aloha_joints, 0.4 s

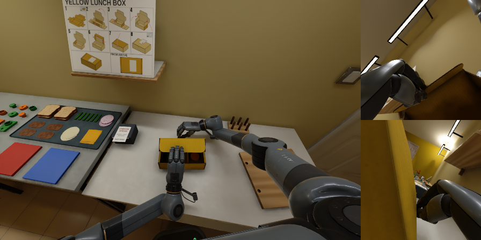R joints 47 32 -77 35 -10 66 66, 594 -84 870, -6 59 -80, 23 79 57, 0, tips 17 43 124, 24 55 125, 6 52 124, -13 52 121. L joints 12 23 -71 83 -113 -76 129, 437 -57 986, 98 -19 -11, -11 3 -99, 0, tips 17 -39 123, 24 -53 125, 6 -54 124, -13 -53 121. Torso joints 752. Base. Camera 129 -12 1508, 68 -10 -72, -15 -99 0
[0.208, 0.394, -1.235, 1.451, -1.978, -1.322, 2.243, 0.00, 0.017, -0.039, 0.123, 0.024, -0.053, 0.125, 0.006, -0.054, 0.124, -0.013, -0.053, 0.121, 0.813, 0.557, -1.352, 0.619, -0.175, 1.148, 1.151, 0.00, 0.017, 0.043, 0.124, 0.024, 0.055, 0.125, 0.006, 0.052, 0.124, -0.013, 0.052, 0.121, 0.752, 0.000, 0.000, 0.000]

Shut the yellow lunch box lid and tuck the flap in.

[0.191, 0.389, -1.240, 1.426, -1.944, -1.297, 2.254, 0.03, 0.016, -0.036, 0.123, 0.024, -0.056, 0.124, 0.006, -0.057, 0.124, -0.013, -0.056, 0.121, 0.813, 0.556, -1.354, 0.618, -0.176, 1.152, 1.151, 0.01, 0.017, 0.047, 0.123, 0.024, 0.052, 0.124, 0.006, 0.050, 0.124, -0.013, 0.052, 0.121, 0.752, 0.000, 0.000, 0.000]
